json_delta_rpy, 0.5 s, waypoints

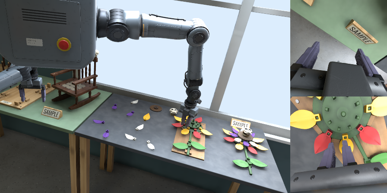R 113 -689 56, 0 0 -100, -73 -68 0, 21. L 250 169 123, 0 0 -100, 0 -100 0, 94. Base. Camera -874 -181 739, 87 -21 -45, -17 -98 13

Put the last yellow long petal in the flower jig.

{"right": {"position": {"x": 96.4, "y": 167.6, "z": -3.1}, "rotation": {"roll": 0.3, "pitch": 0.1, "yaw": 16.1}, "grip": 0.29}, "left": {"position": {"x": 0.2, "y": 0.5, "z": 0.3}}, "base": {"forward": -0.1, "left": 0.1, "turn_left": 0.0}}
